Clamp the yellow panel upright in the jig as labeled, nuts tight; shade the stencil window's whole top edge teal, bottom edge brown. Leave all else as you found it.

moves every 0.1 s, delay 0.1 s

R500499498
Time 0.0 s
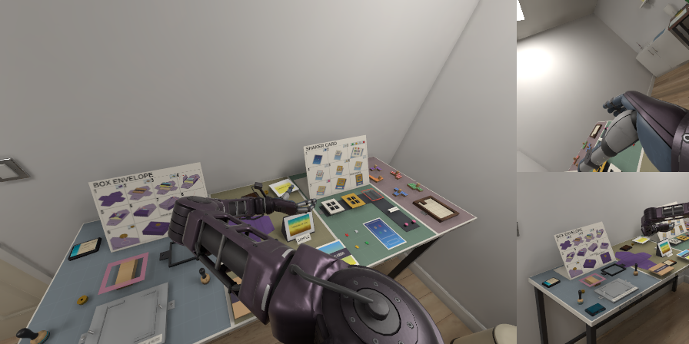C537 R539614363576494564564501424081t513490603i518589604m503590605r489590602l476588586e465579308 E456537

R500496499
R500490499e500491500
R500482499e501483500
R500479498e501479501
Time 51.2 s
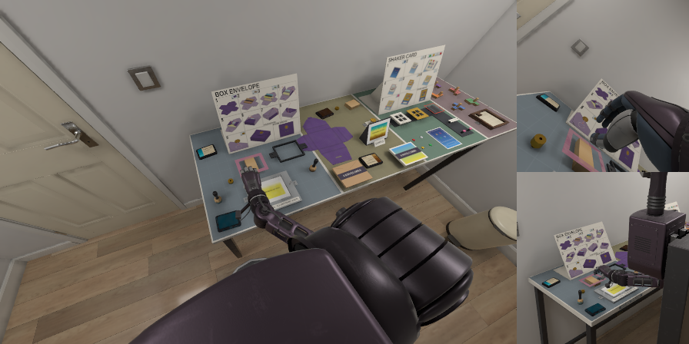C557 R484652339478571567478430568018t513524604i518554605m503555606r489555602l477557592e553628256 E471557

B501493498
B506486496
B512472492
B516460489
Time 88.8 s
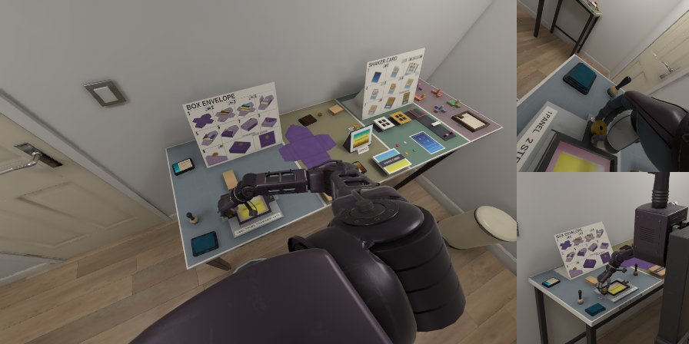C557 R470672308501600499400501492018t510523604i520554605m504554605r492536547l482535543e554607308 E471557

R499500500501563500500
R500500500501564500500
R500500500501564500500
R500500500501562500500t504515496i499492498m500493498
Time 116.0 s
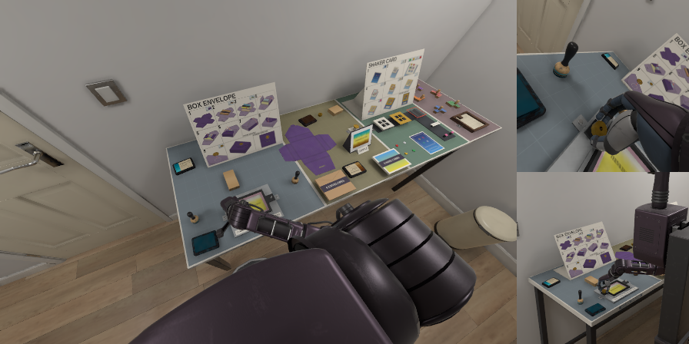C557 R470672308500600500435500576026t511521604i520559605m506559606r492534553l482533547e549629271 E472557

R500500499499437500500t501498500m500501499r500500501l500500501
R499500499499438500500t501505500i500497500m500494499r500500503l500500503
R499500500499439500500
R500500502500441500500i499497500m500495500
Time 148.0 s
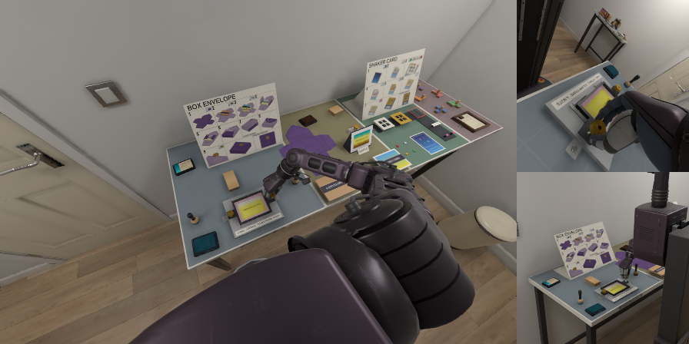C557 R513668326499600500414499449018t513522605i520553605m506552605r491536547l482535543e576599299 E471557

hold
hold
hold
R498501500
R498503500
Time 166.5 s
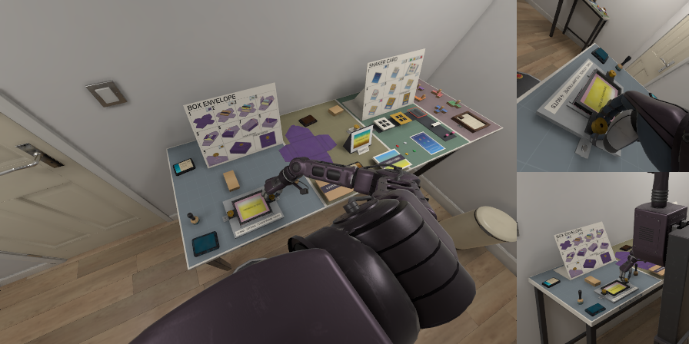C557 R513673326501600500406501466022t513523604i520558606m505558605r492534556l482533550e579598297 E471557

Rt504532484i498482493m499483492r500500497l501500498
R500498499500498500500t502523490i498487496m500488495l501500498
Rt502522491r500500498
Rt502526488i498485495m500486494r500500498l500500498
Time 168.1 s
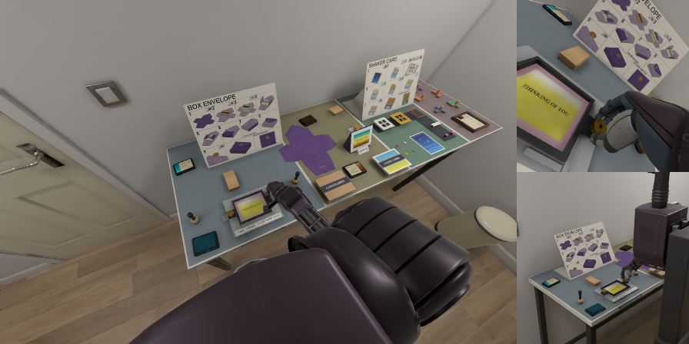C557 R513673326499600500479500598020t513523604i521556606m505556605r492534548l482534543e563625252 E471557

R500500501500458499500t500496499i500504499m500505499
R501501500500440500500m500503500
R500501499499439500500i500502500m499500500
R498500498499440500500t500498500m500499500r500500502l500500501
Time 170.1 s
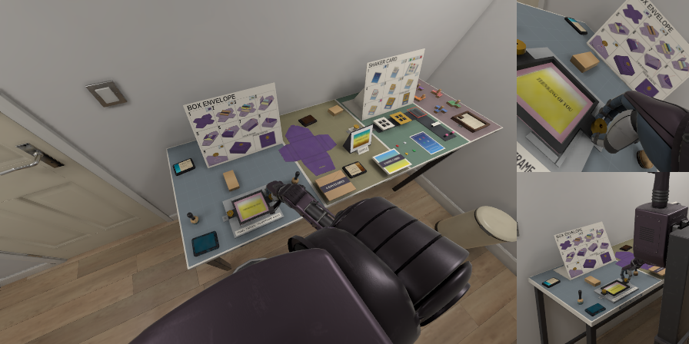C557 R513673326499600500463500593018t512525604i521556605m505555605r492533550l482533545e569622257 E471557

R500499501501490499500t498497500i501503500m499504500
R500500501500453499500t501494500i500505500m500506500r500500501l500500501
R500501500500440500500t502494500i499504500m501504500r500500503l500500501
R499500500499439501500t502496500r500501503l500500501
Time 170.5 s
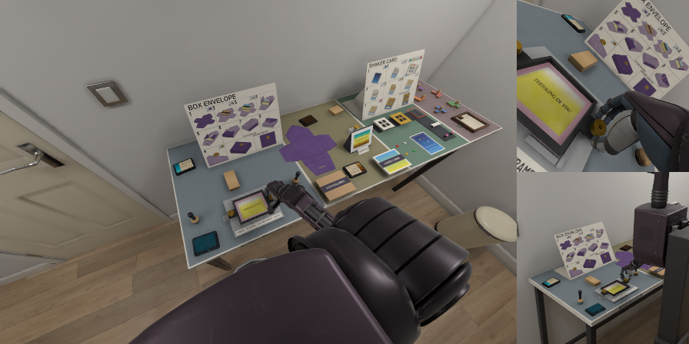C557 R513673327501600500447500585028t510520604i522560605m504560605r492533552l482533547e569622257 E472557

R498500499499441501500t502499500l500500501
R500499500499444500500t501506500i499495500m501496500r500500502l500500503
R502500501500447499500t501505500r500500501
R502499501500447500500t500505500i499495500m500496500r500500501
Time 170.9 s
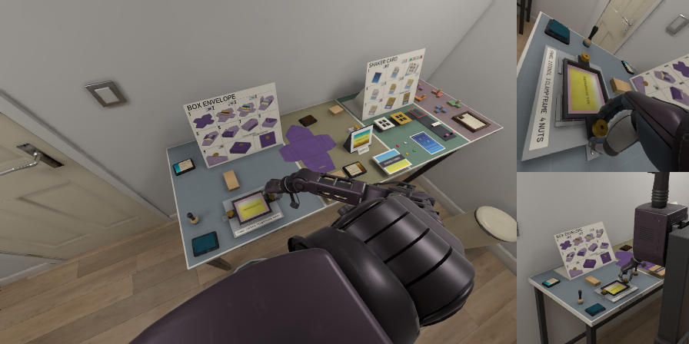C557 R513673326501600500403501523027t512520604i520559605m505559605r492534555l482533549e584601286 E471557

R500499500499443501500t500504500i500499500m500500501
R499498499498450501500t500503499i499496499m500498499
R499498499499488501500t501514496i499489497m500492497r500500498l501500498
R499500499500530500500t503525490i498483495m499485494
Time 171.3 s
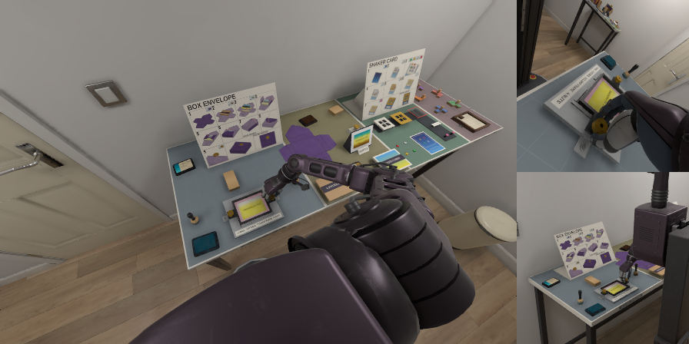C557 R513673326500600500410500457022t513524604i520558606m505559605r492534556l482533550e577599298 E471557

R500500498500554500500t503528488i498483494m499485494r500500497e525495475
R498499498500557501500t505531484i497481493m499484493l501500498e519510461
R497499498500558501500t505530485r500500498e508529443
R497498500501558501500t505528487i497483494m500485494r500500498l500500498e493545429
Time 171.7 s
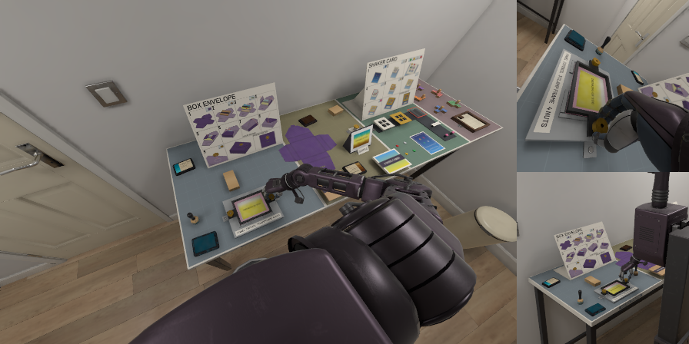C557 R513673326501600499402501522017t511527603i521556605m504556605r492534553l483533547e583600291 E471557

R498498501501561500500t505526488i497485495m501487495r500500498l500500498
R499498502502562500500t504521491i498488496m501490496
R500498502501564500500t502510497i499495499m500496499l501500500
R501499501501561499500t499500500i500501500m499501500r500500501l500500501
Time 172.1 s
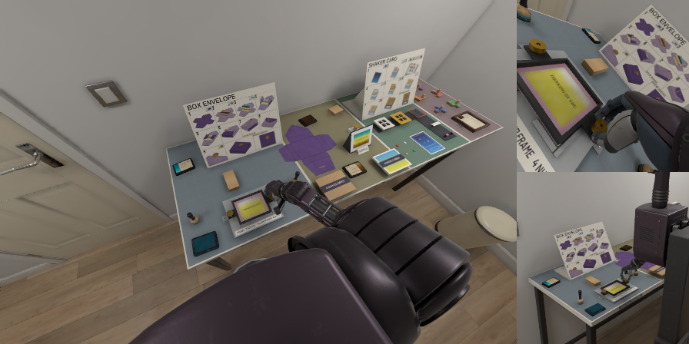C557 R512673326500600499447500585018t512525604i521556605m505556605r492534551l482533545e575618263 E471557

R501499501501527499500t499498500i500503500m499503500e468513478
R500499502501481499500t499496500i500504500m499505500l500500501
R500500502500448500500i500504500m500504500
R500500500500440501500i500502500m500501500
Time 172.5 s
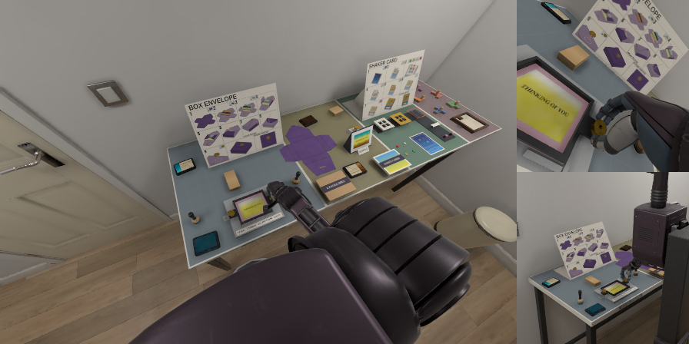C557 R514673327501600500462500592025t511521604i521559605m504559605r492534552l482533547e564625253 E472557

R499500499499440501500t500498500
R498500498499442500500t501499500i499498500m501500500r500500503l500500503
R500499500499444500500t502504501i499495500m502496501r500500504
R502499501499447500500t501504501i499495500l500500503
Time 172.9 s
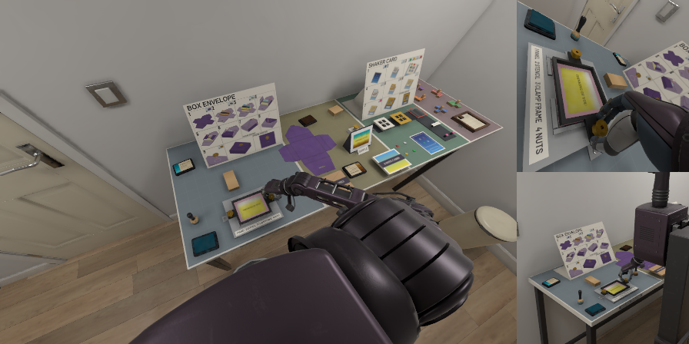C557 R512673326501600500407501537027t511520604i520560605m504560605r492533553l482533548e583605281 E471557

R502499502500446501500i500495500m501495500
R500499500499442501500t501502499i500498499m500498499
R499498498499447501500t501511496i499492498m500494497r500500498l500500499
R499498498499467501500t502519492i498488496m499490495l500500498
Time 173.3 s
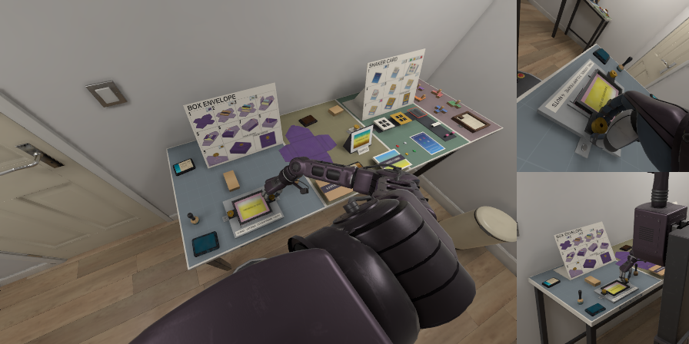C557 R513673326501600501407501464021t513524604i520558606m505558606r492534556l482533550e579599297 E471557

Rt503526489i498485495m499486494r500500497l501500498
Rt504531485i498482494m499484493l501500498
Rt504531485m500483493r500500498l501500498
R499498498500502500500i497482494r500500498
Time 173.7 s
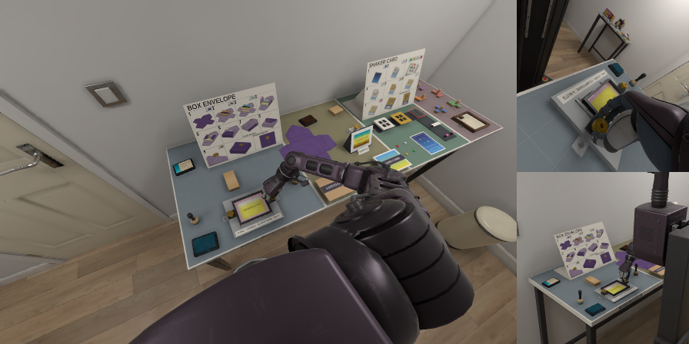C557 R513673326500600500415500448017t513527603i521556605m504556605r492533553l483533548e574600300 E471557

R500499498500519500500t503528487i497484495m501485494r500500498l500500498
R500499498500541499500t502525489i497486495m500487495r500500498l500500498
R501499499500554499500t502522492i498488497m500489496r500500498e528492477
R499499498501557500500t502517494i498490497m500491496r500500498l500500498e523504466
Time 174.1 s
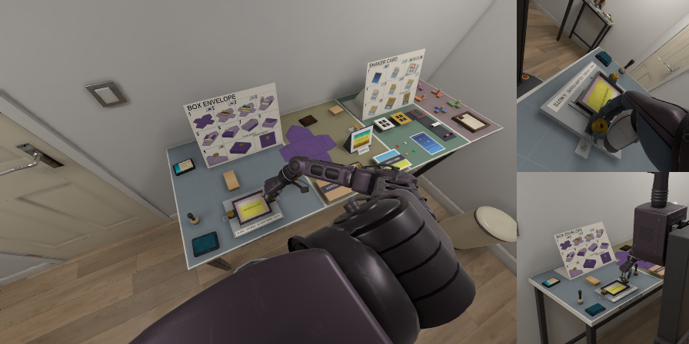C557 R513673326501600500402501479017t512526604i521556605m505556605r492533550l483533545e578599297 E471557

R498499499501557501500t502514496i498491498m500492497l500501498e513524448
R497499499501558501500t502512496i498492498m500493497r499501498
R498499500501560501500t503511497i498495499m500494498e478552422
R499498501501562500500t503511497l500501499
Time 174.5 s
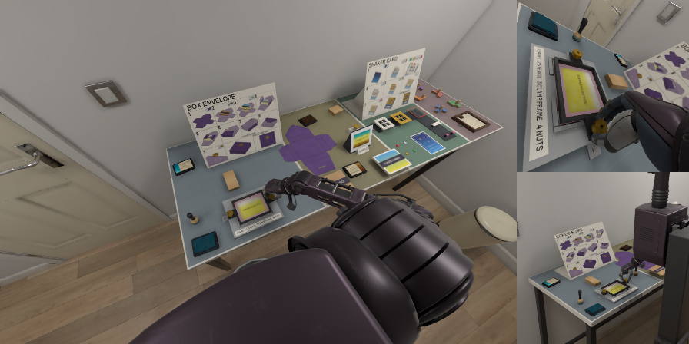C557 R512673326501600499414501552018t511525604i520555605m505556605r492534548l482534543e583606280 E471557

R501498502501564500500t501506498i500498499m500497499
R501499501501564499500t499501500i501500500m499500500r501499501l500499500
R501499501501539499500t499498500i500502500m500503500l500499501e452521466
R500499501501494499500t499497500i500504500m500505500
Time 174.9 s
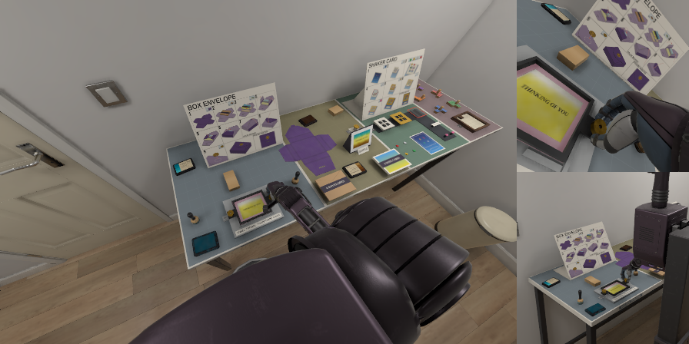C557 R513673326499600499480500598021t511523604i521557606m504557605r492534548l482534543e562626252 E471557

R501500502501456499500t501494500i499505500m500506500r500500501l500500501
R501501500500441500500t501494500i500503500m500503500r499500503l500500503
R499500499499440501500t501496500
R498500499499442500500t501499500m501499500r499501504l501499505
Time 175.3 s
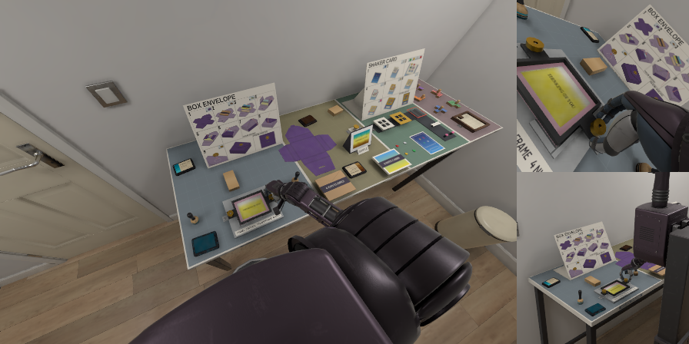C557 R512673326501600501432500573031t512518604i520561606m505562605r492533550l482533545e574618263 E471557

R499500500499444500500t501506500i499494500m501495500r500501505l501499504
R502500501499446500500t501505500
R503499502499447500500t500505500i500493500m500495500
R500498500499443501500t500504500i500498499
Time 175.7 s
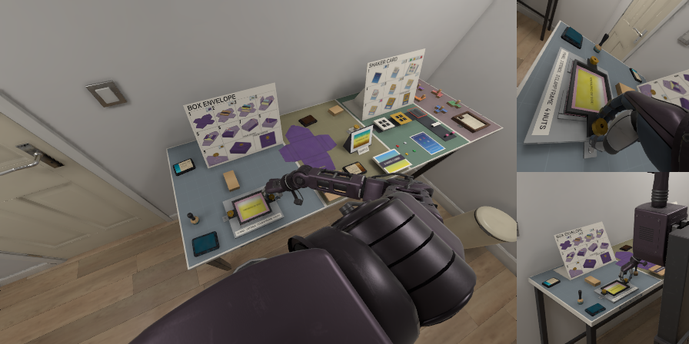C557 R513673326501600500400501507024t513521604i520558606m506558606r492534555l482532550e584599291 E471557

R499498499499447501500t500504499i499494498m500497499
R499498499500484501500t501514496i498489497m500492497r500500498l500501499
R500499499500527500500t503525490i498483495m499486494l500500498
R501499498500553500500t504532484i497480493m499483492r500500497e526494476
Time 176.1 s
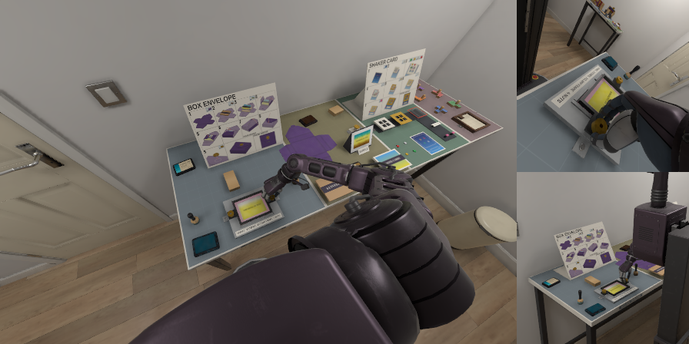C557 R514673326501600500406501465019t512525604i520557606m505557605r492534555l482533549e577600298 E472557

R499498498500557501500t504529486l501500498e520509462
R497498499501557501500t505527487i497480493m500483493r500500498l501500498e509528445
R497498500501559501500t505525489i498481494m500484494r500500498e494543430
R498498501501561501500t505523490i498484495m500487495r500500498l500500498
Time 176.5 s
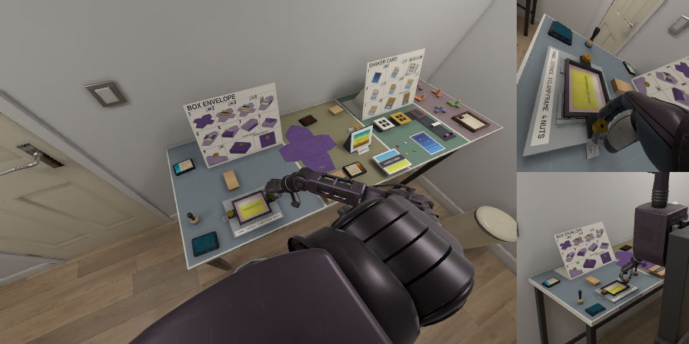C557 R513673326501600499408501538017t511526604i521555605m504556605r492534552l483533547e584603285 E471557

R499498501501562500500t504519493i497488496m500490496
R500498501501563500500t502509497i499495498m500496498
R501498501501563499500t499500500i500501500m500501500r500500501l500500501
R501498501501530499500t499498500i500502500m500503500e463517474
